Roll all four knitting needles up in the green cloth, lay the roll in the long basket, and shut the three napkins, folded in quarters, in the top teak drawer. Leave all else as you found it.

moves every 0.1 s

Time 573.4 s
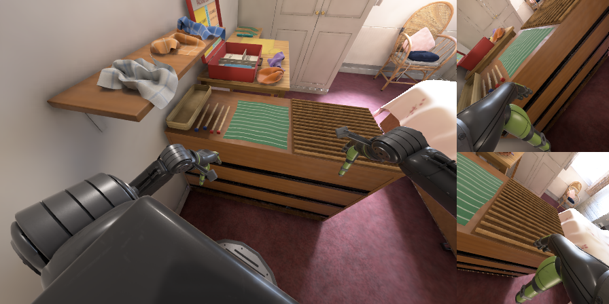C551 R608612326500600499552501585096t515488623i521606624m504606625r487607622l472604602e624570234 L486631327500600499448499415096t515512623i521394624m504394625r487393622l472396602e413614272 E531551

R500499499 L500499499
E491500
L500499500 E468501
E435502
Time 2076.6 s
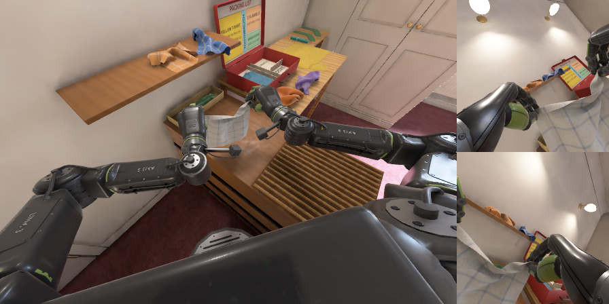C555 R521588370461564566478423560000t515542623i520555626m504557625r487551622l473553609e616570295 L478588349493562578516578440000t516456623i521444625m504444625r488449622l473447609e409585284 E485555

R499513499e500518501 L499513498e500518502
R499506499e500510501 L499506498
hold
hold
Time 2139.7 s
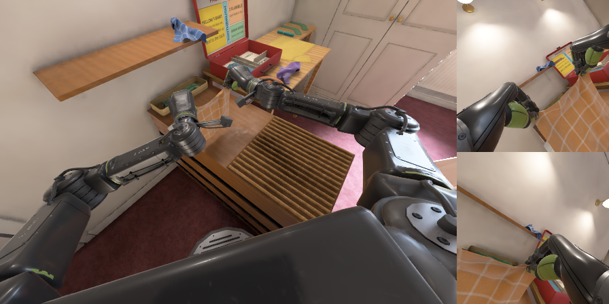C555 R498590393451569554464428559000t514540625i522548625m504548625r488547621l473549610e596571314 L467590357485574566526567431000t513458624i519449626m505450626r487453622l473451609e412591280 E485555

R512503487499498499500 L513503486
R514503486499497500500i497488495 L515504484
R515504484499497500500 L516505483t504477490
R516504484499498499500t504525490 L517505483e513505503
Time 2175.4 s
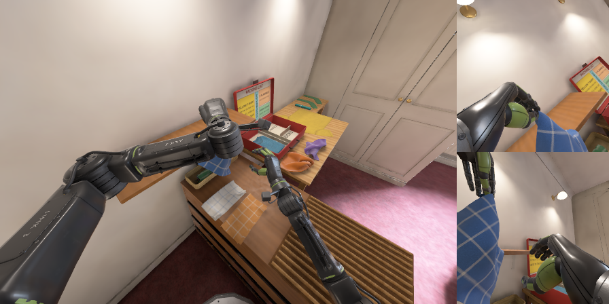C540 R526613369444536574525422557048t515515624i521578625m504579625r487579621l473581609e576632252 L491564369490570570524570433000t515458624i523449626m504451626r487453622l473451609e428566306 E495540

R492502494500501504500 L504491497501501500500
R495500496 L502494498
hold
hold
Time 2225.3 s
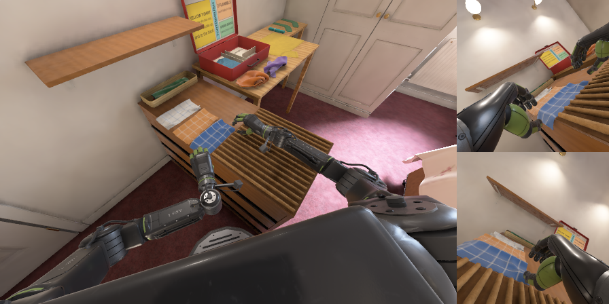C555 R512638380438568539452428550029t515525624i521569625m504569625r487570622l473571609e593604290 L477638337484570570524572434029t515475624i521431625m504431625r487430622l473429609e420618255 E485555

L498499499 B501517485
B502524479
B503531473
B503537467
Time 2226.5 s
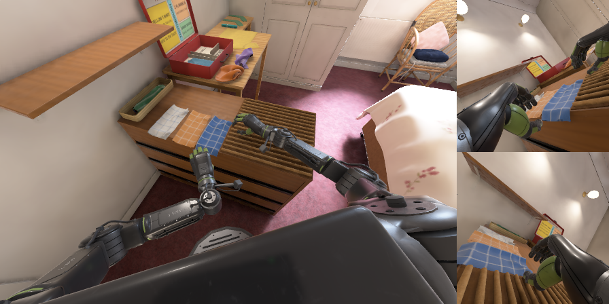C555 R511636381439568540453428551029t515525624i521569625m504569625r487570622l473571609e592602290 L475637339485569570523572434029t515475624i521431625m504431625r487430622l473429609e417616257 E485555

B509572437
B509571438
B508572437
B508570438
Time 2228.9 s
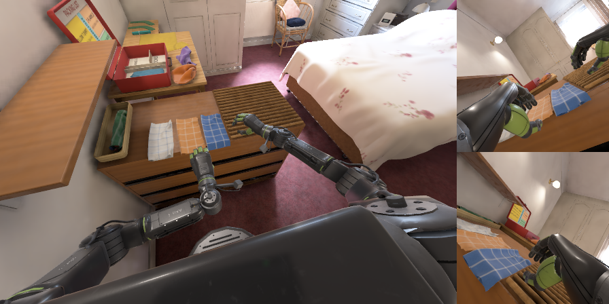C555 R513640381438568539452428550029t515525624i521569625m504569625r487570622l473571609e595607292 L478641339484570570524572434029t515475624i521431625m504431625r487430622l473429609e421621256 E485555

E546485
E560480
E553482
hold
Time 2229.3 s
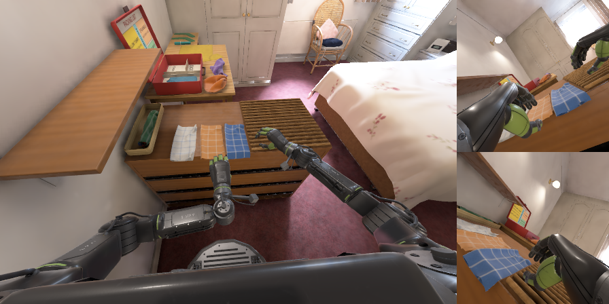C552 R539638376447568550463428558029t515525624i521569625m504569625r487570622l473571609e603604273 L497638341498570572511572431029t515475624i521431625m504431625r487430622l473429609e425618271 E497551

hold
hold
hold
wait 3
Rt504501501i500505501m500501500
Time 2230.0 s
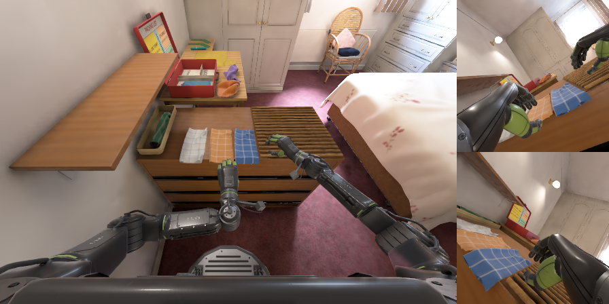C551 R548640371450568554467428561029t515525624i521569625m504569625r487570622l473571609e604606263 L503641339503570572506572430029t515475624i521431625m504431625r487430622l473429609e427620274 E500550

Rt528515498i501524500m500513504r500505501l499501500
Rt547535485i503546492m500542502r499520503l496509500
Rt545552468i505559478m500560492r497548495l492525495
Rt518558457i504544476m501564474r496558482l490540485
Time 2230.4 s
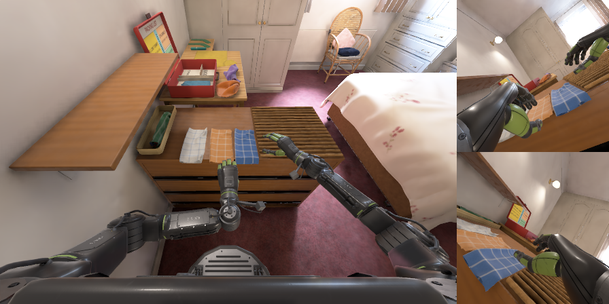C551 R548640371451568554467428561042t564558610i524618617m503612628r486595624l469583608e604606263 L503641339503570572506572430029t515475624i521431625m504431625r487430622l473429609e427620274 E500550

Rt492546464i502523482r496549474l492535481
Rt487525480i501509491r498526481l496521485
Rt494508494i500501499m500503497
Rt499500501i499483510m500490507r500498501l500501499
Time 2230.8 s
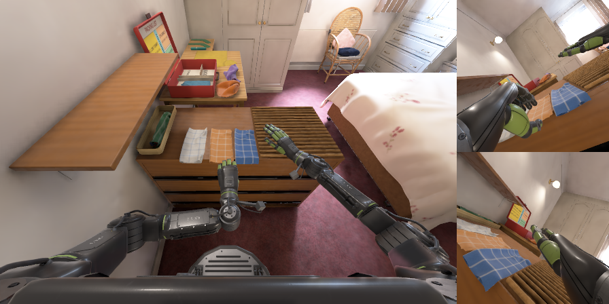C551 R548640371450568554467428561029t559602575i527641599m504651604r482644599l461619589e604606263 L503641339503570572506572430029t515475624i521431625m504431625r487430622l473429609e427620274 E500550

Rt503497503i497459514m500466516r502479513l502491506
Rt502496503i497452504m500448509r503455514l504472510
Rt502496503i498462494m500453499r503449502l506460504
Rt503496502i499482494m500472494r502460493l505464495
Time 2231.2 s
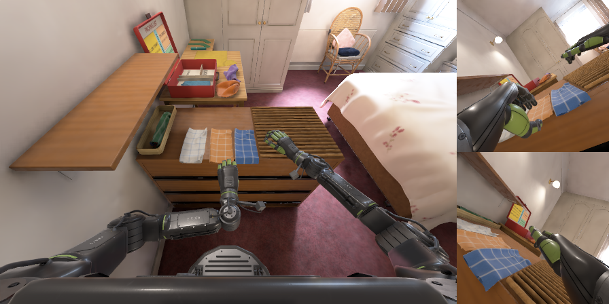C551 R548640371450568554467428561000t561598579i523588609m504597617r485598613l466589599e604606263 L503641339503570572506572430029t515475624i521431625m504431625r487430622l473429609e427620274 E500550

Ri500493497l503480493
Ri500497498m500494497r501493497
Rl501497498
R501499495501501499500l500499499
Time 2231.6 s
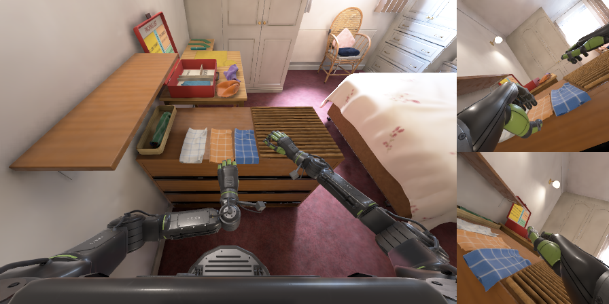C551 R548640371450568554467428561000t564596580i523580605m504585612r487578606l469569592e604606263 L503641339503570572506572430029t515475624i521431625m504431625r487430622l473429609e427620274 E500550

R502499488502502498500
R504499480503503496500
R505500476504504495500
R505500472504505495500
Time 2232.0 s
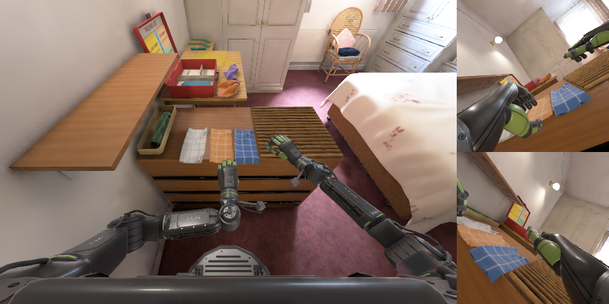C551 R550640365456568558466427559000t564595580i523580605m504584611r487578606l468569591e607608254 L503641339503570572506572430029t515475624i521431625m504431625r487430622l473429609e427620274 E500550

R506500470504506494500
R506500469505506493500
R506500468505506494500
R506501468505506494500
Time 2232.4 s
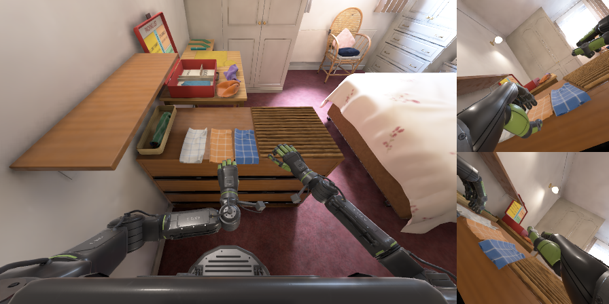C551 R554640350469568567464427558000t564595580i523580605m504584611r487578606l468569591e606612237 L503641339503570572506572430029t515475624i521431625m504431625r487430622l473429609e427620274 E500550

R507501469505505494500
R506501472504505494500
R505500475504505495500
R504500479504504496500
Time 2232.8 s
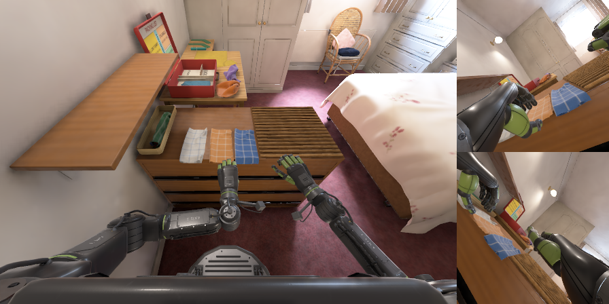C551 R558641340479566572462426556000t564595580i523580605m504584611r487578606l468569591e601615221 L503641339503569572506572431029t515475624i521431625m504431625r487430622l473429609e427620274 E500550

R503500483503503496500
R501500489
R500500496500501499500
hold
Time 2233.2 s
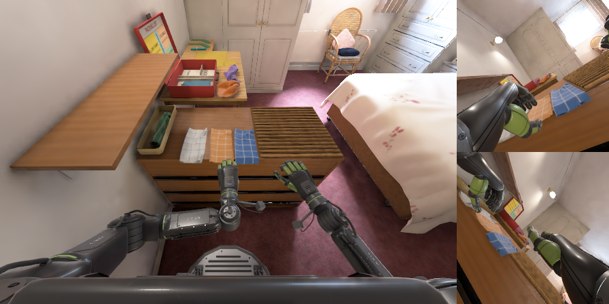C550 R563639334486564575462426556000t564595580i523580605m504584611r487578606l468569591e600613215 L507638340504569572505572430029t515475624i521431625m504431625r487430622l473429609e430618276 E500550

hold
R499499500
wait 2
R499500500501500499500
R499501501501500498500
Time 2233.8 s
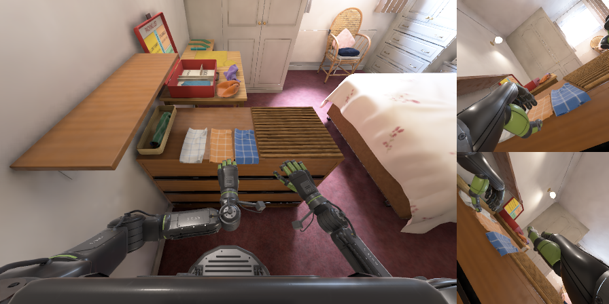C551 R559641333486564576460426555000t564595580i523580605m504584611r487578606l468569591e597616214 L503641339503569572506572431029t515475624i521431625m504431625r487430622l473429609e427620274 E500550

R498504503500500496500
R497506505500500493500
R497509506501500491500
R497512506501500489500
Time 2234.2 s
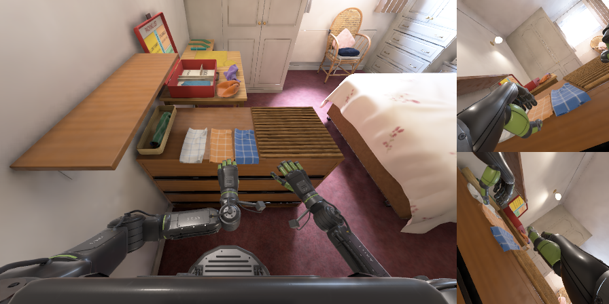C551 R559645336493564576452431554000t564595580i523580605m504584611r487578606l468569591e597617216 L503641339503569572506572431029t515475624i521431625m504431625r487430622l473429609e427620274 E500550

R495514507501500486500
R495516508501500484500
R495518509501499482500
R494520508500497479500e501502516
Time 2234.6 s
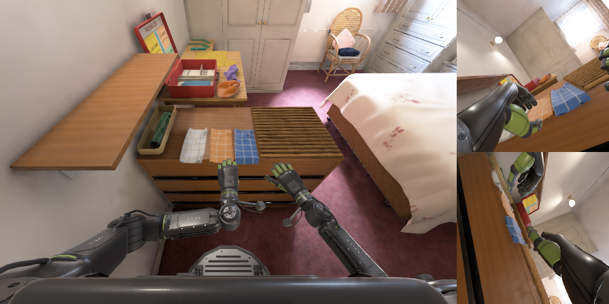C551 R558652339508563577436444553000t564595580i523580605m504584611r487578606l468569591e597618221 L503641339503569572506572431029t515475624i521431625m504431625r487430622l473429609e427620274 E500550

R494521508500496477500e501502517
R493525508500495473500e500503519
R493524507500494472500e500502519
R494523506499492471500e500501520
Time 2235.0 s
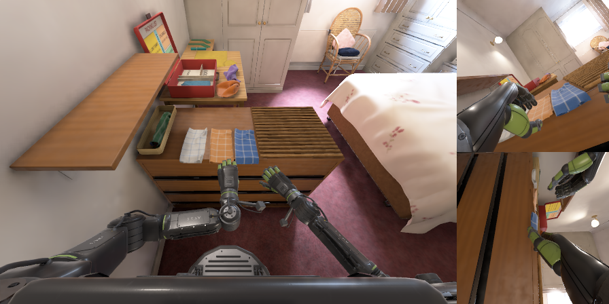C551 R556663342526557578415474547000t564595580i523580605m504584611r487578606l468569591e596619229 L503641339503569572506572430029t515475624i521431625m504431625r487430622l473429609e427620274 E500550

R495524506498491470500e501501521
R495524505498489469500e501500521
R496522504498487468500e501499521
R497521503498485467500e501498521
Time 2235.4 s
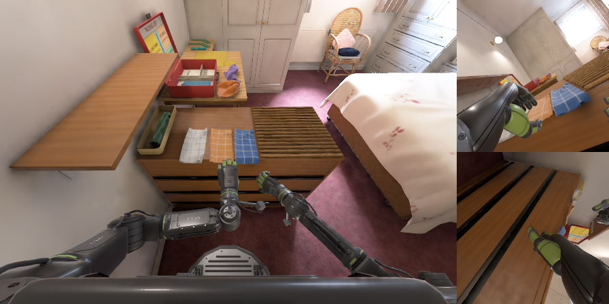C551 R554673345536545582407519531000t564595580i523580605m504584611r487578606l468569591e596620238 L504641339503569572506572430029t515475624i521431625m504431625r487430622l473429609e427620274 E500550

R499521502498484467500e501497521
R500520502497483467500e501496521
R501519502496482468500e501496521
R502517502496482470500e501496520
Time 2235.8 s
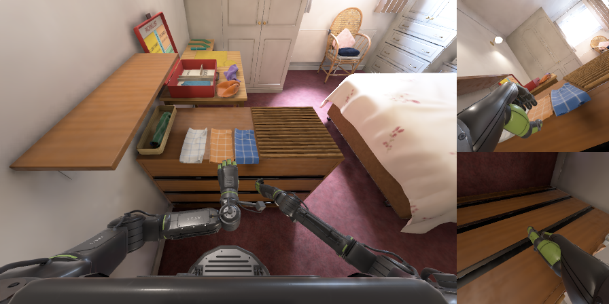C551 R554682346532532589422563505000t564595580i523580605m504584611r487578606l468569591e596619247 L504641339503569572506572430029t515475624i521431625m504431625r487430622l473429609e427620274 E500550

R504515501496482471500e501495519
R505514500496481472500e501495517
R505512500495482474500e501495516
R505511501495483476500e500495515
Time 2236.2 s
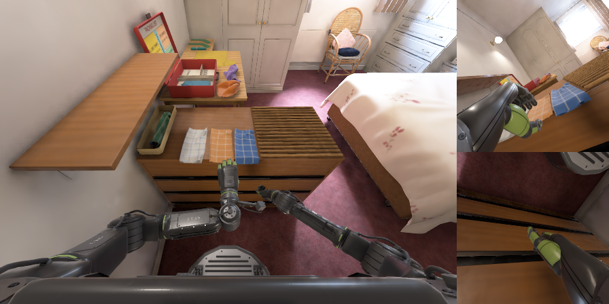C551 R556688346518528594456588483000t564595580i523580605m504584611r487578606l468569591e596617254 L504641339503570572506572430029t515475624i521431625m504431625r487430622l473429609e427620274 E500550

R506509501495484479500e500495514
R506508500495485481500e500495512
R506506500496487484500e500496510
R505505500496489486500e500496509
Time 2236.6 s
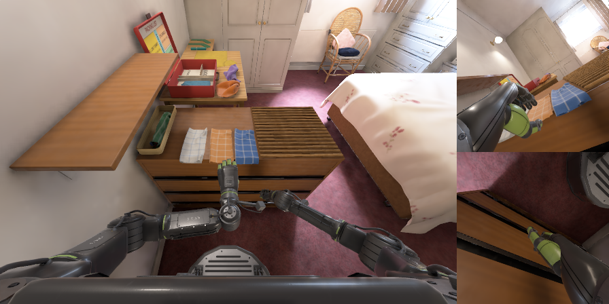C551 R558692347505531595486594470000t564595580i523580605m504584611r487578606l468569591e596615259 L504641339503569572506572430029t515475624i521431625m504431625r487430622l473429609e427620274 E500550

R505504500497491489500e500497507
R503502499498493492500
R502501499498496495500
R501500500499498497500
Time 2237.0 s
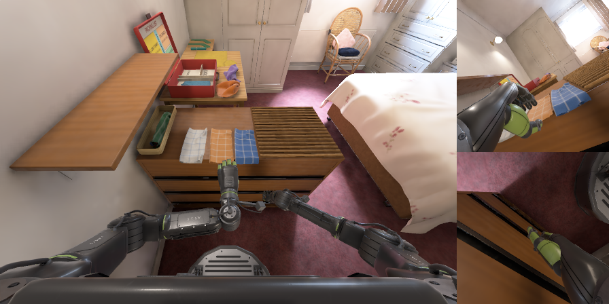C551 R560693347500534594499594466000t564595580i523580605m504584611r487578606l468569591e596614262 L504641339503570572506572430029t515475624i521431625m504431625r487430622l473429609e427620274 E500550

R500499500
hold
hold
R499500505498501498500
R498501511497503496500
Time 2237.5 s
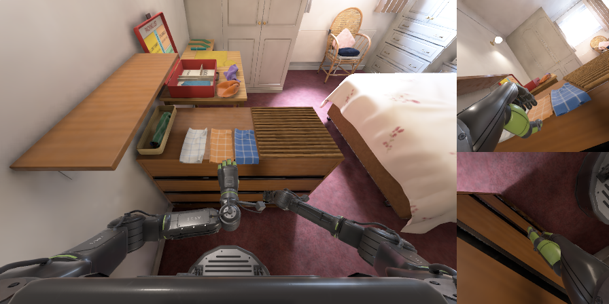C551 R560694347501535594501594465000t564595580i523580605m504584611r487578606l468569591e595614263 L504641339503569572506572430029t515475624i521431625m504431625r487430622l473429609e427620274 E500550

R497501516496504495500
R498502518495504493500
R498502520494504492500
R497502520494505493500
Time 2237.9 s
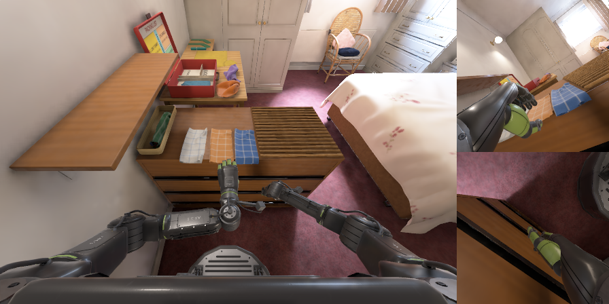C551 R559695355510541591508590458000t564595580i523580605m504584611r487578606l468569591e587614272 L504641339503570572506572430029t515475624i521431625m504431625r487430622l473429609e427620274 E500550

R497502521495505493500
R498502520495504494500
R499501518496503496500
R499499516498502497500
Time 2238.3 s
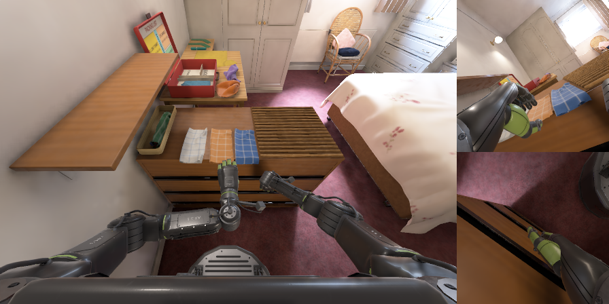C551 R559697364519546587512586451000t564595580i523580605m504584611r487578606l468569591e574613281 L504641339503570572506572430029t515475624i521431625m504431625r487430622l473429609e428620273 E500550

R499499514
R499499513
R500499513
R500497515
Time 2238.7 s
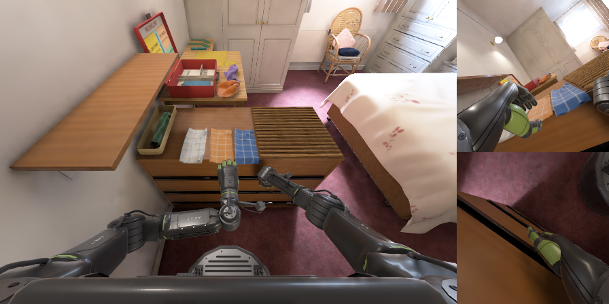C551 R559698368520548585513585449000t564595580i523580605m505584609r487578605l468569591e568612285 L504641338503569572506572431029t515475624i521431625m504431625r487430622l473429609e428620274 E500550

R500497519
R500496522m500499504
R500496525r499500503
R500495527m500499506r499499504
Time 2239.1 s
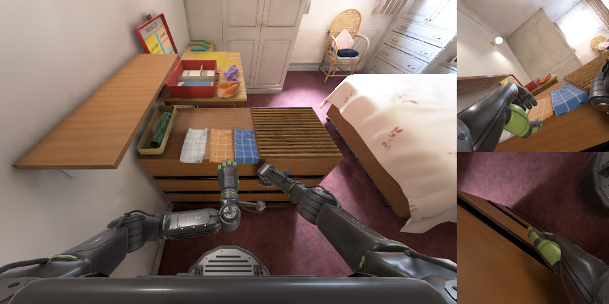C550 R563697372520552583513583446000t564595580i523580605m505585606r487579601l468569591e565608291 L507638341504569572506572431029t515475624i521431625m504431625r487430622l473429609e431618277 E500550

R500502502500500500500i500498500m500495506r499496505l500498499 B500500500
Rm500494507
Rm500496506r500498503
Rr500502503
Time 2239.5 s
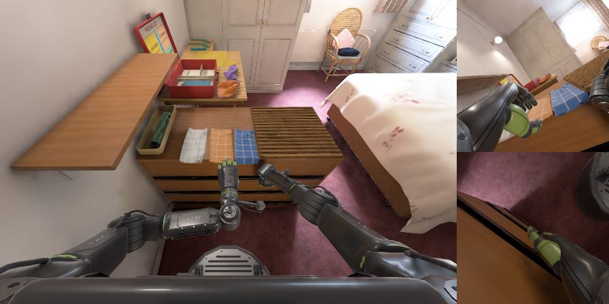C551 R559700369518555582514581443000t564595580i523578605m505581609r487573604l468567590e564611288 L504641339503569572506572430029t515475624i521431625m504431625r487430622l473429609e427620274 E500550

hold
R500498507r500504502
R500498506r500504502
R500498505m499500503r500504502
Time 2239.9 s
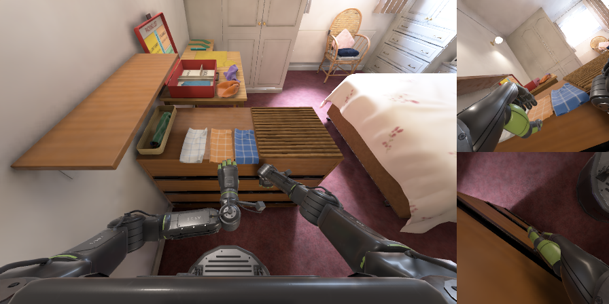C550 R562697370520554582513582444000t564595580i523578605m505581611r487574605l468567590e567609289 L507638341504569572505572431029t515475624i521431625m504431625r487430622l473429609e430618277 E500550

R500498504
R500498504m499500502r500504501
R500498503
R500497502r500499499
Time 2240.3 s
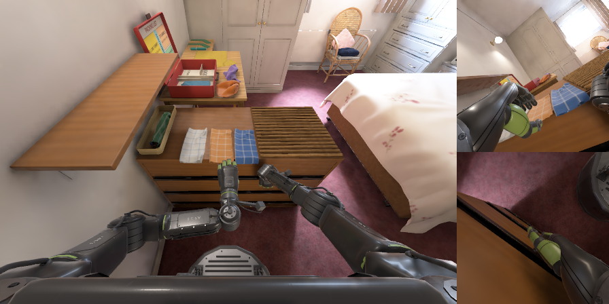C550 R562697369520553582513582444000t564595580i523578605m505582612r487578607l468567590e568609288 L507639340504569572505572430029t515475624i521431625m504431625r487430622l473429609e430618276 E500550

R500497501m500500501r500498498
R500498500
R500498500501500500500m500499500
hold
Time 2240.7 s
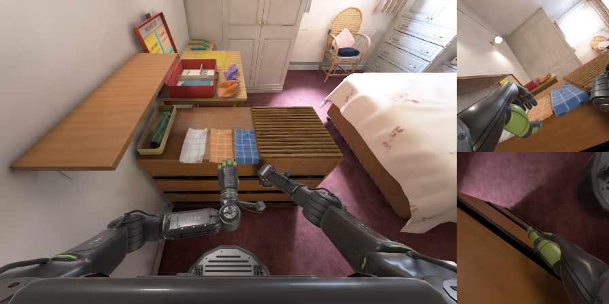C551 R559699368519552583514582445000t564595580i523578605m504582612r487576605l468567590e566611286 L504641339503570572506572430029t515475624i521431625m504431625r487430622l473429609e428620274 E500550

R500497500m500499499e506504500 L500498499e500504501
Re510508499 Le499508502
Rm500499499e512511499 Le499510503
Rm500499499e512512499 Le499512504
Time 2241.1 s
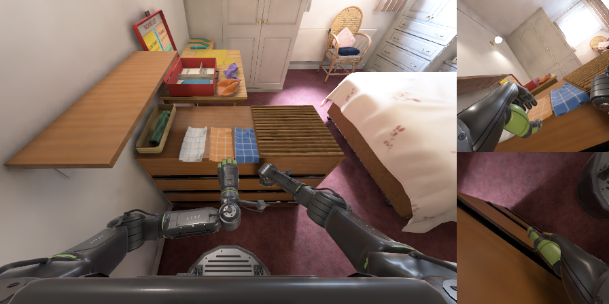C549 R562692370519552583514582445000t564595580i523578605m504582611r487576605l468567590e573608288 L506634340503570572506572430029t515475624i521431625m504431625r487430622l473429609e430617276 E500550

Re513514499 Le499514504
Re513515499 Le499515505
Re513515499 Le500516505
R499498499m500501500e512515499 Le500517505
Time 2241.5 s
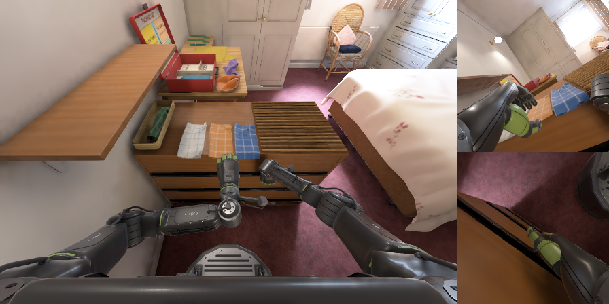C550 R561689369520552583513583445000t564595580i523578605m504581610r487576605l468567590e577611286 L505632340504570572505572430029t515475624i521431625m504431625r487430622l473429609e428620279 E500550

R499499499e512515500 Le501517505
Re511515500 Le501517506
Re510516500 Le502517506
Re509515500 Le502516506
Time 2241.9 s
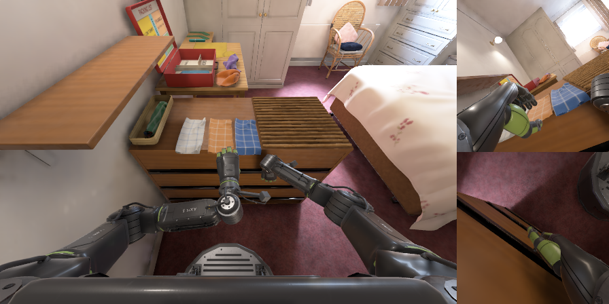C550 R561678368520552583513583445000t564595580i523578605m504582610r487576605l468567590e583606285 L506620339503570572506571430029t515475624i521431625m504431625r487430622l473429609e430616279 E500550

Re507513501 Le502514506
Re506510501 Le502511505
Re504508501 Le502509503
R499500500 L500499499
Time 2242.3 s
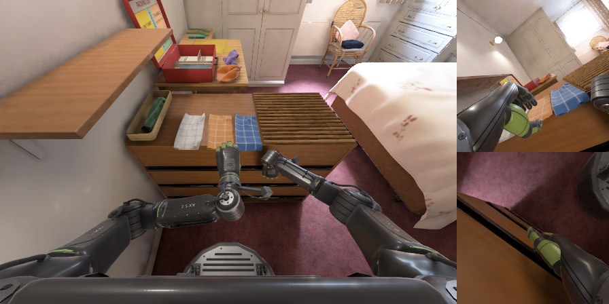C550 R559672366520552583513583445000t564595580i523578605m504582610r487576605l468567590e584606283 L504615337503570572506572430029t515475624i521431625m504431625r487430622l473429609e428616279 E500550

R500500499e501504500 Le501504501
L499500499
hold
hold
